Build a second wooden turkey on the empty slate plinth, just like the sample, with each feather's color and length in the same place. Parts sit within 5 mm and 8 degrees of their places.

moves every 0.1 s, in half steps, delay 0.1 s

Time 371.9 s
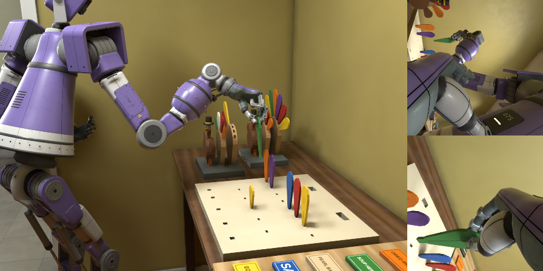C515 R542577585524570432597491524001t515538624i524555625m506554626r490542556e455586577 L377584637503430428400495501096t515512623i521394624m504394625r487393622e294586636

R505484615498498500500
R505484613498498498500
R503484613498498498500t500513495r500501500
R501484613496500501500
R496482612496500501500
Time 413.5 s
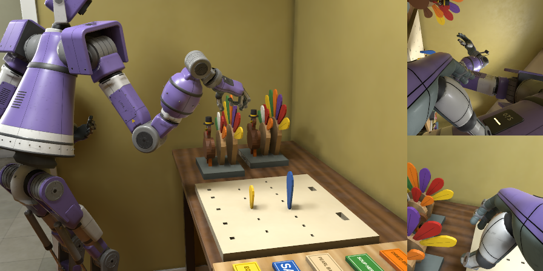C515 R521568597503587549600493506050t515515624i524579625m507579625r490540566e454588581 L377584637503431428400495501096t515512623i521394624m504394625r487393622e294586636

hold
hold
hold
hold
hold
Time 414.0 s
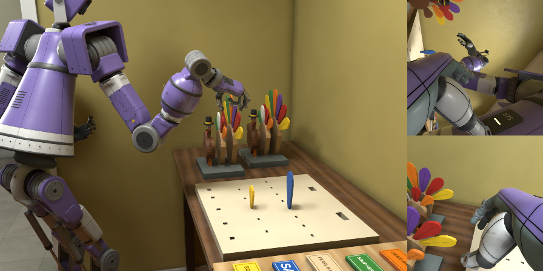C515 R521568597503587549600493506050t515515624i524579625m507579625r490540566e454588580 L377584637503430428400495501096t515512623i521394624m504394625r487393622e294586636

hold
hold
hold
hold
hold
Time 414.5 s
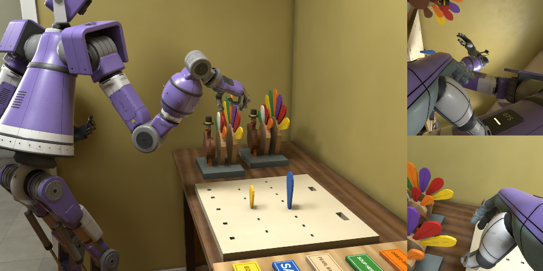C515 R521568597503587549600493506050t515515624i524579625m507579625r490540566e454588580 L377584637503430428400495501096t515512623i521394624m504394625r487393622e294586636

done
